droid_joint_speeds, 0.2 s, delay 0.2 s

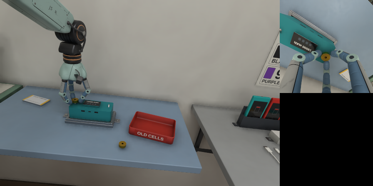R joints 15 31 79 3 60 -107, 538 -143 935, 0 0 -100, -1 100 0, 29, tips 0 -24 147, 19 11 146, -19 11 146. Torso joints 221. Camera -53 -348 1275, 90 -7 -44, -2 -99 12

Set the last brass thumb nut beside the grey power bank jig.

[0.01, 0.03, -0.06, 0.01, 0.06, 2.25, 0.78, 0.000, 0.000, 0.000, 0.000, 0.000, 0.000, -0.001, 0.004, 0.005, 0.000]
